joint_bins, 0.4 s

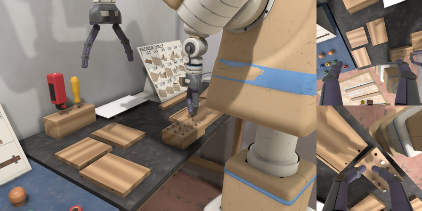R joints 100 -7 -119 93 -60 7 43, 329 -40 84, 0 0 -100, -84 54 0, 12, tips 0 -16 146, 0 13 146. L joints 136 25 -126 100 -69 36 -111, 400 251 302, 0 0 -100, 0 -100 0, 126, tips 0 75 146, 0 -74 147. Torso joints 523. Base. Camera -225 607 430, 70 -61 -36, -66 -75 0

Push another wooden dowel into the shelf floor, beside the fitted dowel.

135 130 134 133 124 133 130 34 128 128 128 128 129 128 128 128 128 128 128 128 128 255 128 128 128 128 128 128 128 128 128 128
